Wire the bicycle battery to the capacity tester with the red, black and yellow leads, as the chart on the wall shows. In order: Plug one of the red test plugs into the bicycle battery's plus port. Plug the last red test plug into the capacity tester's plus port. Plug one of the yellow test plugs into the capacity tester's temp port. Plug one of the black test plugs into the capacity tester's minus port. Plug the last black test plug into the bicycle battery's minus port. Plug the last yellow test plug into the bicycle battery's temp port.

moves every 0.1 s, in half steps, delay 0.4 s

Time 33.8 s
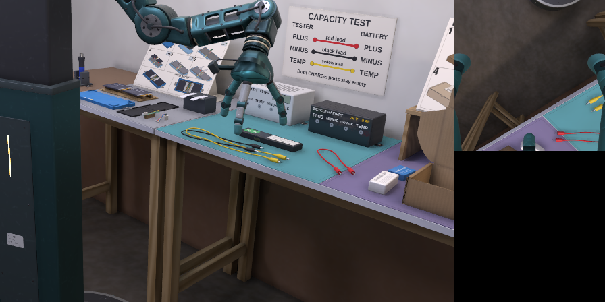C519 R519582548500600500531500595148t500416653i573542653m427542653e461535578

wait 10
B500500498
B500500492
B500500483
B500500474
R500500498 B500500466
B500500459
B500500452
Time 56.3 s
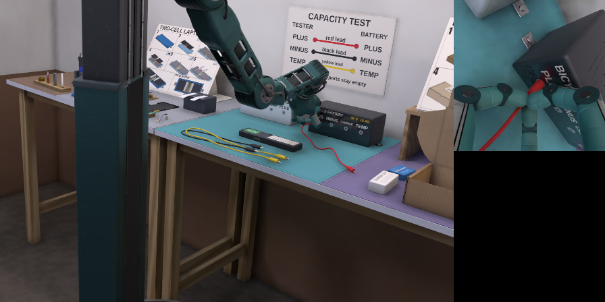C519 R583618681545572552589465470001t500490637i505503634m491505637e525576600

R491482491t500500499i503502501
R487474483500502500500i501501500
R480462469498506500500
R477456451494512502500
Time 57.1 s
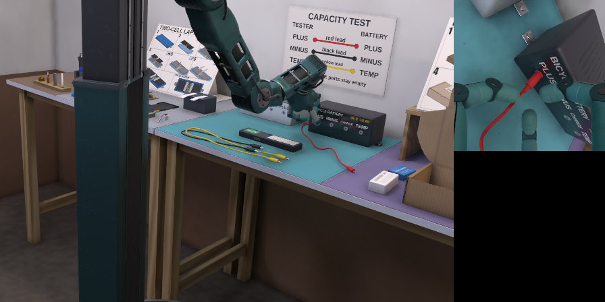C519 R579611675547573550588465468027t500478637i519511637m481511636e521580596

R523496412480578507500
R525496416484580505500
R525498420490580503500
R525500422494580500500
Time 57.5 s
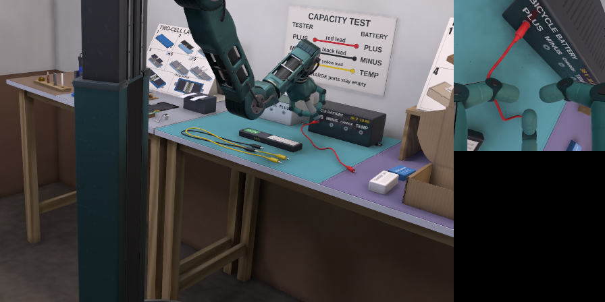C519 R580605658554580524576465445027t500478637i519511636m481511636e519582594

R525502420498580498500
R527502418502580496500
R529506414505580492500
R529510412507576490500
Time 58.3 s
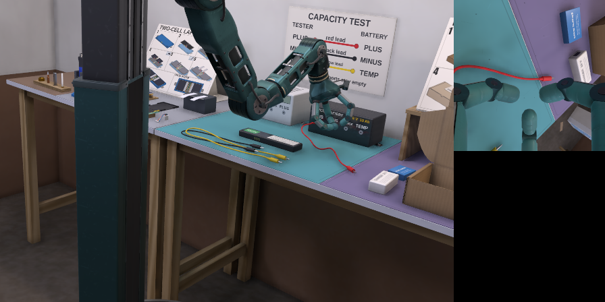C519 R591606618534583456475462411027t500478637i519511636m481511636e522582590

R503532492504514494500
hold
hold
hold
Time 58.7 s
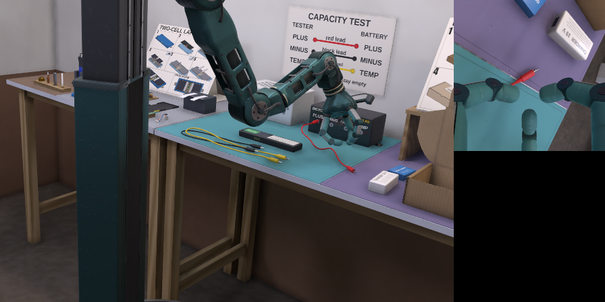C519 R595613605522585451442471424027t500478637i519511636m481511636e521585585

R503512492500502500500t500503500i498499500m502499500
R507526484500504500500t500502499i498499499m502499499
R509532479500504500500t500503498i495497497m504497497
R509532481500504500500t500500499i499500500m501500500
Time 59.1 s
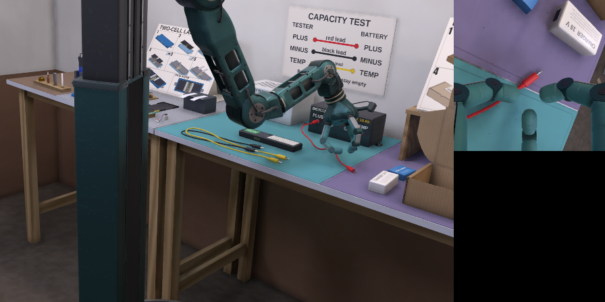C519 R595617604521585451437474427027t500478637i519511636m481511636e520585584

R505528486t500501499i498499499m502499499
R501522492t500500502i500500502m500500502
R500514498500500500500t500500501i499499500m501499500
R500510500t500501501i500500501m500500501
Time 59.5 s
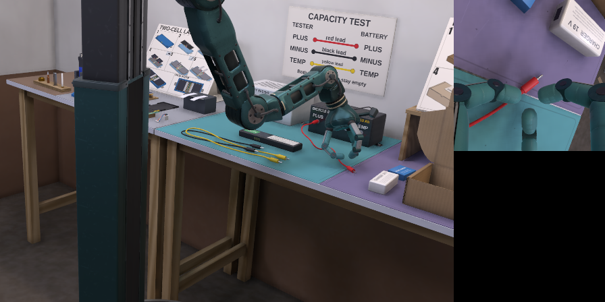C519 R597622600519585451435474429020t500481635i516509635m484509635e520586582

R500508500t500502499i498499499m502499499
R500508500t500503498i497498498m503498498
R500506500t500503500i497499500m503499500
R502506500t500501500i499499500m501499500
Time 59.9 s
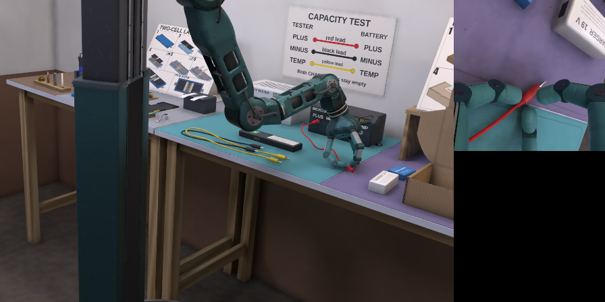C519 R597626599519585450434473430020t500481636i515509636m485509636e519587582

Rt500502499i498499499m503498499
Rt500502499i497498499
Ri497498499m504498499
Ri499499500m502499500
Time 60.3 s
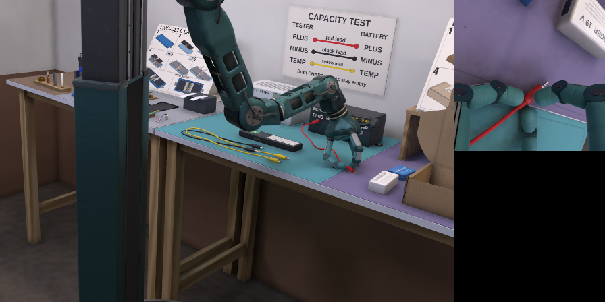C519 R597628599519585451434474430014t500484636i513507635m487508635e519587582

Rt500501500i499499500m502499500
Rt500502500m502499500
Ri498499499
Rm503498499
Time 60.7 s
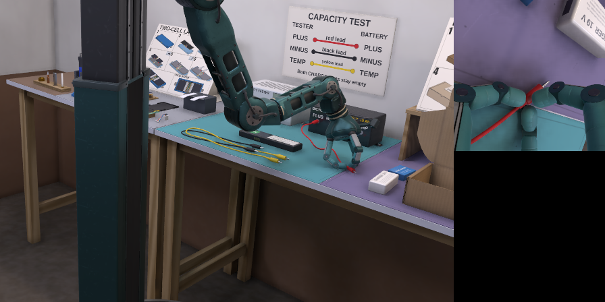C519 R597628599519585451434473429010t500486635i510506634m488507634e519587582

R500502500t500502499
R500498500i499499500
R502494498
R502488498i500500501
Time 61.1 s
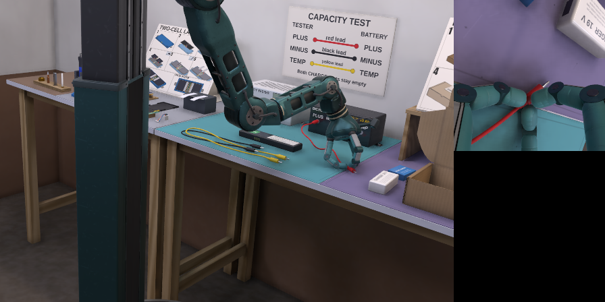C519 R597628599519585451434474430008t500487635i510506634m489506635e519587582

R500480500m502499499
R500476500t500501500m501499500
R500474500
R500476500
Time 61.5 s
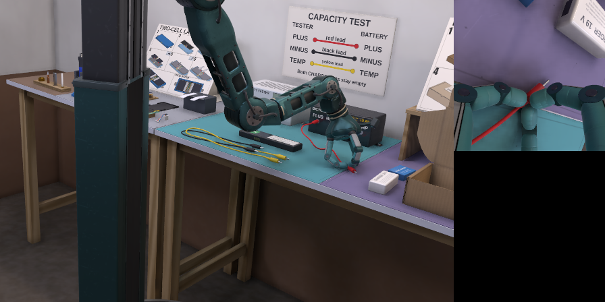C519 R597627599519585450434473430007t500487635i509505634m490506635e519587582

R500484500t500501500m502499499
hold
hold
Rt500502499
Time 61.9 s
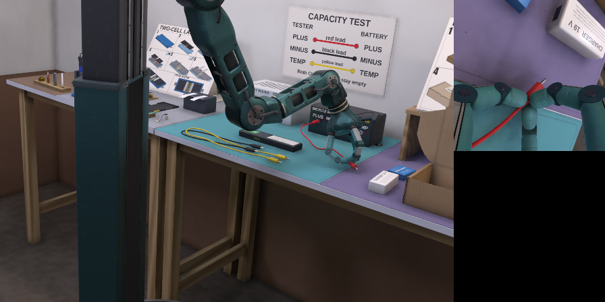C519 R597622599519585451434474430006t500488636i509505634m490506635e520586582

R500496500i499499500
R500476502498496502500m503498498
R496456506496488504500t500502499i498499500
R484446525494478506500t500503498i497499499m505497497
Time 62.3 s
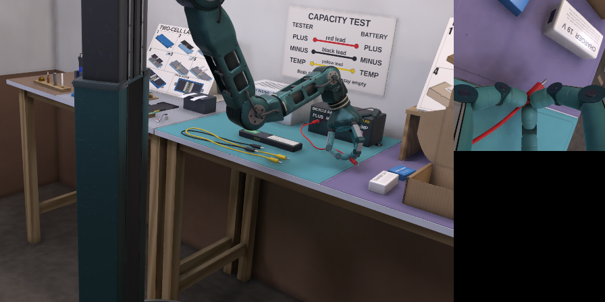C519 R597621599519585451434474430006t500488636i509505634m490506636e520586582

R467446548493470508500t500504498i497498498m505497496
R449460573491458511500i496498497m506497496
R436478592489446511500t500505497i496497497m507496496
R430490601489438511500t500506496i495497497m507496495
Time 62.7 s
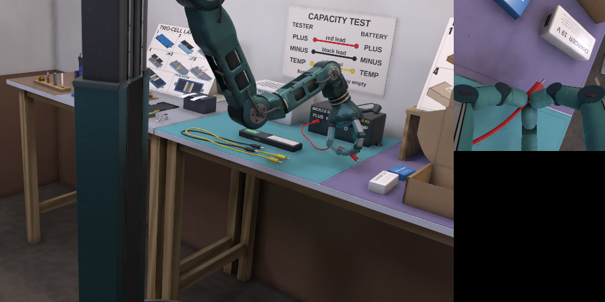C519 R597616599520584450437472427005t500488636i508505635m490506636e521585583

R430494603491432511500t500506496m508495494
R430498599495428510500
R430500597499424508500i496498497
R430502597500424504500m509495494
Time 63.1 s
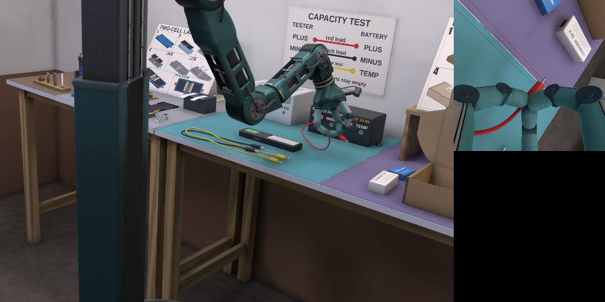C519 R585607617532582453469462413002t500489636i506503633m491505636e517584591

R432504596504422502500
R434506596508422499500
R436506598514424499500
R438508600518428497500
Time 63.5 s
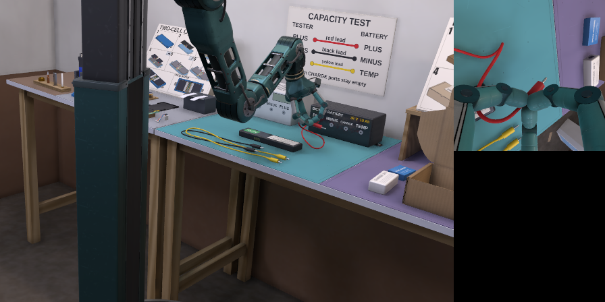C519 R571606638548583472521458412002t500489636i505503633m491505636e511585595

R440510602520432495500
R448514603520440493500
R458520603520446493500
R484530591518456493500
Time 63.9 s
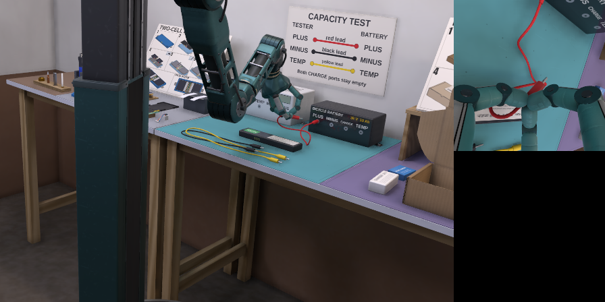C519 R557608661556583508565462434002t500489636i505503633m491505636e506586596

R507536578516466495500
R524534557512480497500
R528528538508490499500
R519518519504496500500
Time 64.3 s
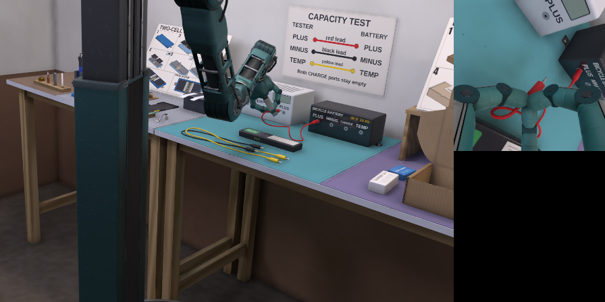C519 R547610681551577538584465459002t500489636i505503633m491505636e504586598

hold
Rt500506497i497498499m507496495
Rt500505498i498499500m506496496
Rt500505497i498499499
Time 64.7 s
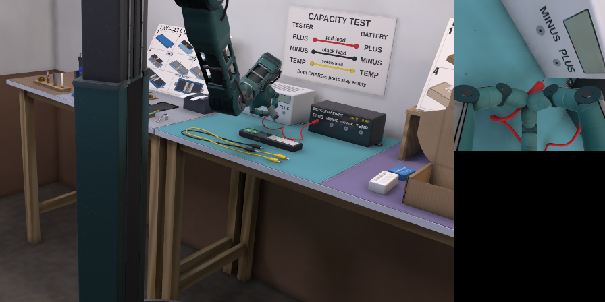C519 R549617694545572552589465472002t500489636i505503633m491505636e508582602

Ri497498499
R508498507m507496495
R517496521498500502500
R522496527
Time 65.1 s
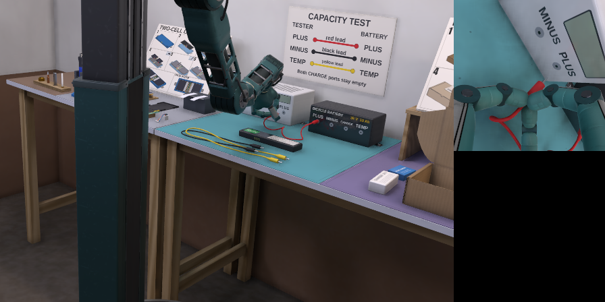C519 R550618695545572553589465472002t500490637i505503634m491505637e508582603

R517498521
R511502511
R506502506
R506504502
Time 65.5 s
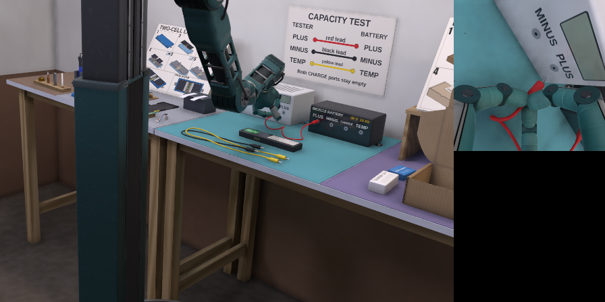C519 R552617698544573553590466472002t500490637i505503634m491505637e511579606

R506504502
R504504504
R504500506
R504498508
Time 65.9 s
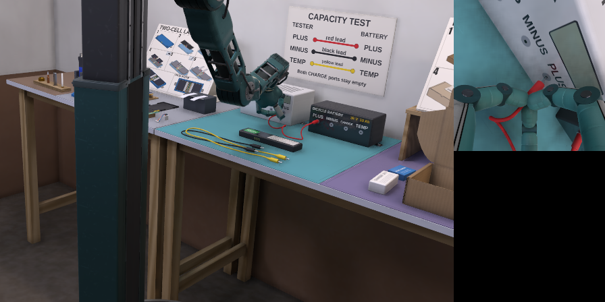C519 R555618700544573553590466472002t500490637i505503634m491505637e512577608

R507496510t500507496i496498498m509495494
Ri495497497m509495493
Rt500508495i495497496m510494492
R504500504
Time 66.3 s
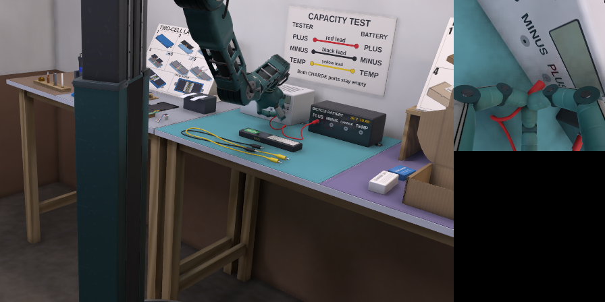C519 R555618701544573553590466472002t500489637i505503634m491505637e513577609

hold
hold
R509500509
R513500515
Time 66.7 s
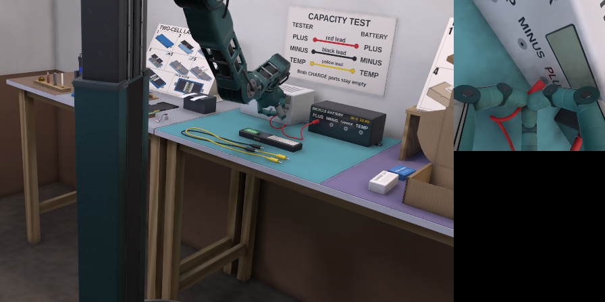C519 R556618701544573553590466472002t500490637i505503634m491505637e513576609

R517498519
R521496521
R521496521
R517494517
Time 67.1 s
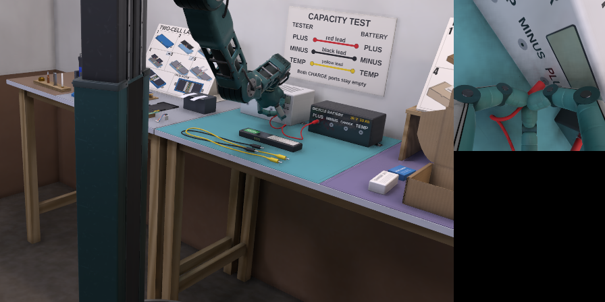C519 R556618702543573552590466473002t500490637i505503633m491505637e514576610

R517490517
R515490515
R510494507
R504500502
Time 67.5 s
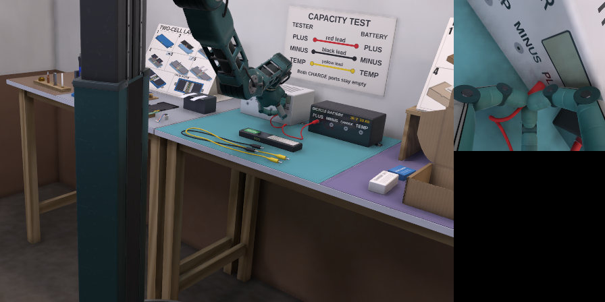C519 R556618703543574552590466473002t500489636i505503633m491505637e515573612

R502502498
R500502496
R500502494
hold
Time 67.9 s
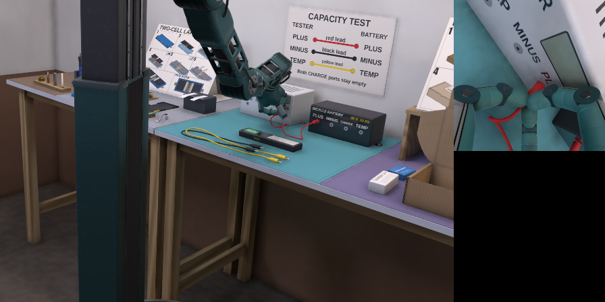C519 R556618703544573553590466473002t500490636i505503633m491505637e514574611

hold
R502502498t500507495
R502502500t500503497i499499499m505497495
Rt500495499i507504501m497502498
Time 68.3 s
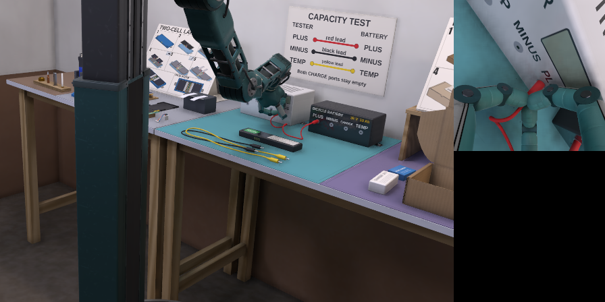C519 R556618703544573553590466472001t500490637i505503634m491505637e514575610

R500500498t500489501i513507502m491505499
R498496496t500489502i513507503m490506501
R496492494t500493500i510506502m493504501
R491482491t500498499i506503502
R485474483i504502502
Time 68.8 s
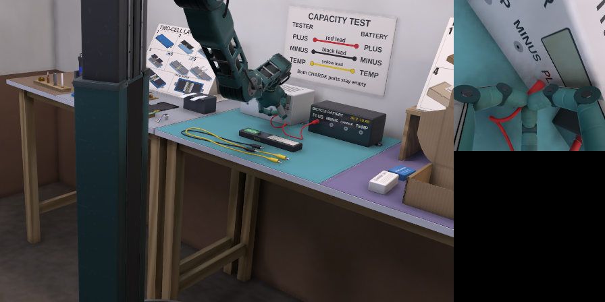C519 R557618703544573553590466472003t500489636i506504634m491505636e514575610

R478464471498502500500i501500501
R473458458496508500500i499499500
R474462436490524503500
R476472413486538505500
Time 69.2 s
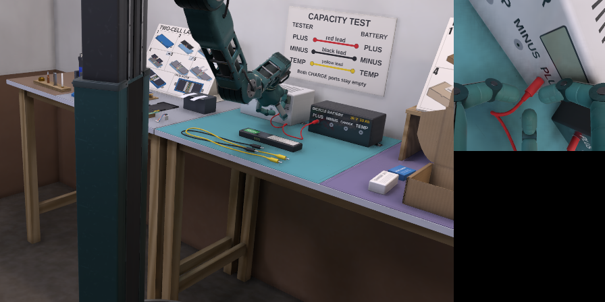C519 R555615701544573553590466472027t500478636i519511636m482511636e513577608

R480482399484552507500
R483488393483564509500
R487494395484570507500
R490496398486574507500
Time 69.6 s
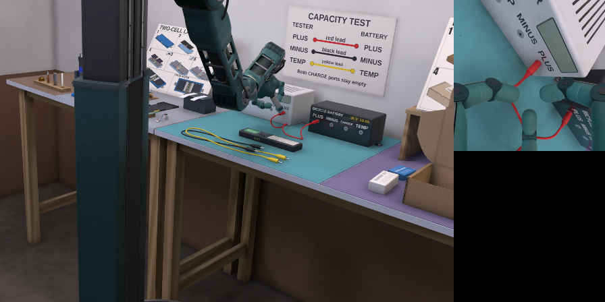C519 R551608692547575547588466466027t500478636i519511637m481511636e509581604

R492498400490576505500
R492500400494576504500
R492502400498574502500
R494504398502574500500
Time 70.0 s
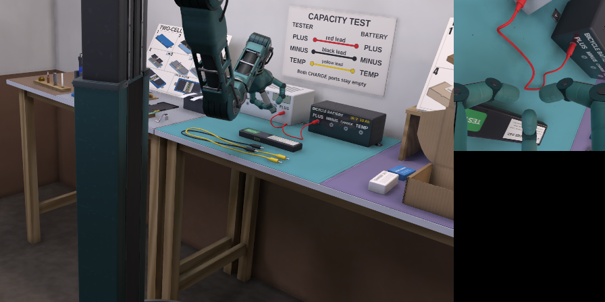C519 R547605666557582511565464432027t500478636i519511637m481511636e502587596

R493508394506572498500
R495514394508570496500
R498526408510558495500
R501540428508544496500
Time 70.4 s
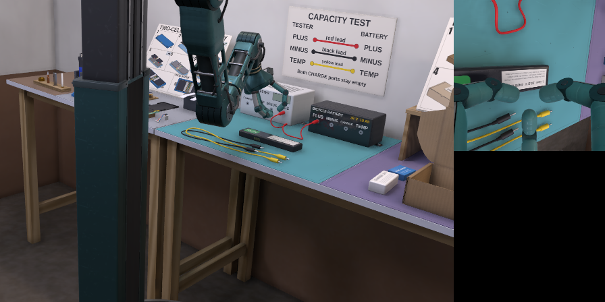C519 R545605644551583479521464409027t500478636i519511637m481511636e498590590

R505548456506530496500
R507546480504520498500
R504530496502510498500
hold
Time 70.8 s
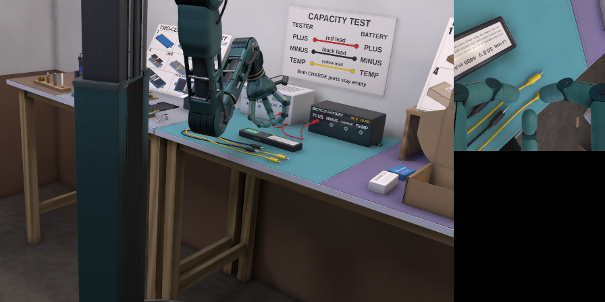C519 R544610623539585464477471407027t500478636i519511637m481511636e493594577

hold
hold
hold
R508512494t500503500i497498500m502499500
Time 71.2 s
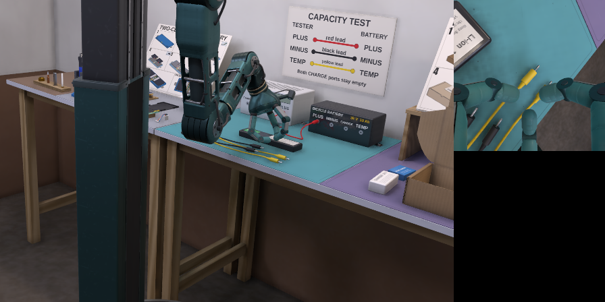C519 R545617619536585461465474410027t500478636i519511637m481511636e492595573

R517526485t500501499i498499498m502499499
R521534481t500503498i495497497m504497498
R517532483t500499500i499500500m500500501
R511526489t500501500i498499500m502499500
R506522496500498500500t500501501i501500501m500500501
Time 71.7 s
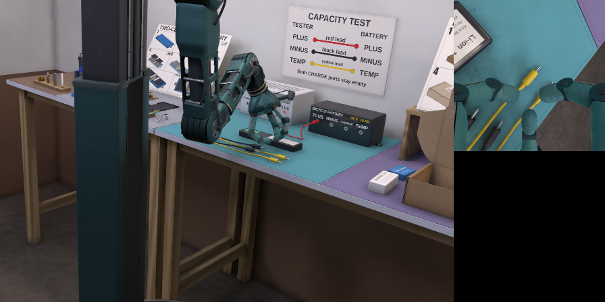C519 R545618618536585461465474410026t500479636i518510637m482511636e491595573

R502516498t500501500i499499500m502499499
R500510500t500502499i497498499m503498498
R500508500t500501500i500500501m501500500
R500506500t500502499i498499499m502499499
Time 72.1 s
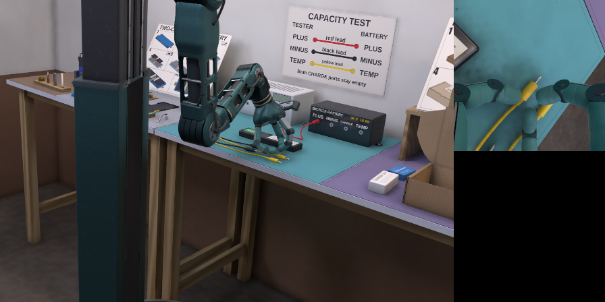C519 R549625615536585461465473410020t500481636i515509635m484509636e490595569

R500506500t500503501i499499501m501499501
R500506500t500501500i498499499m501500500
Rt500502499i497498498m503498499
R502506500t500502499i496498498m503498499
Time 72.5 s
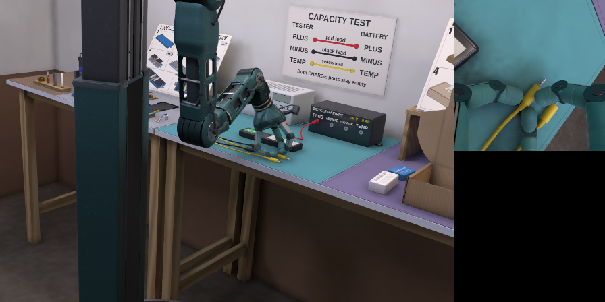C519 R549627615536585461466473410016t500482635i513508635m486508635e490596568

hold
hold
Rt500501500m503498499
R504502502i499499500
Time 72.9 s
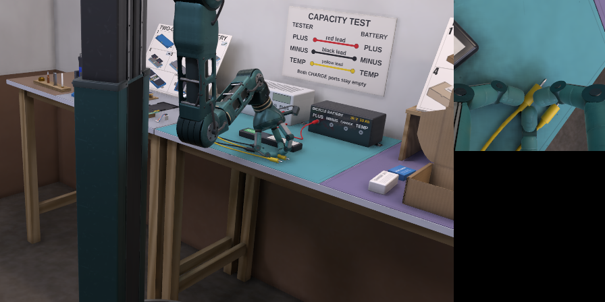C519 R549628615536585461466473410012t500485635i511506634m488507634e490596568

R504498502
R504494500t500501500m503498499
R502488500
R500480500i500500501m501500500
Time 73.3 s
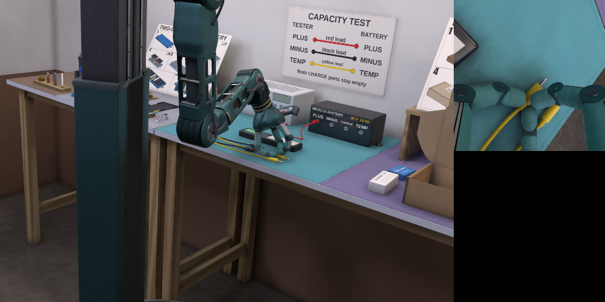C519 R549628615536585461466473410009t500486635i509505634m488507634e490596568

R498476500
R500474500
R500476500
R500484500t500501500
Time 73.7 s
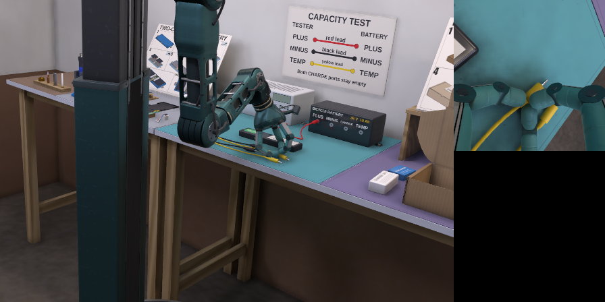C519 R550626615536585461466473410007t500486635i508505634m490506634e490595569

hold
Rm501499500
hold
R500496500i499499500
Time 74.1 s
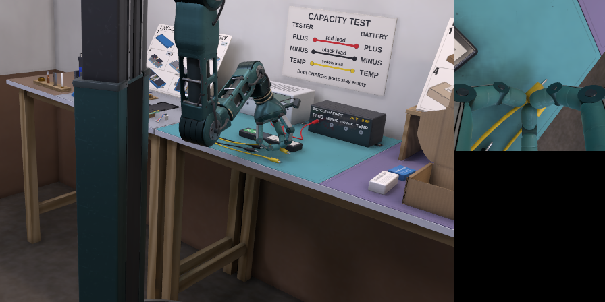C519 R549621615536585461466474410007t500486635i509505634m490506635e491595570

R500478500498496500500t500502499m502499498
R500454502498492502500i498499499m503498498
R497432510496484502500
R491422523494476502500
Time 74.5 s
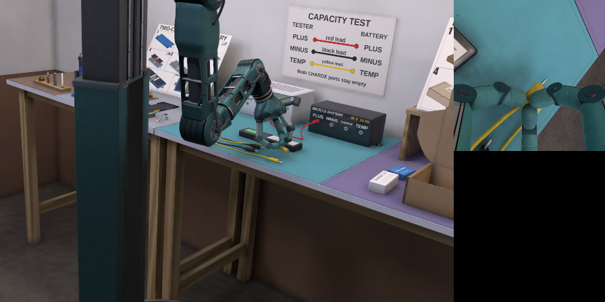C519 R549621615536585461466473410007t500487636i509505635m490506635e491595571

R479432555492464503500t500503498i498499499m504498497
R469450588490456505500t500504498i498499499m505497497
R461470609490450503500i498499499
R459486613492446503500t500505497i497499499m506497496
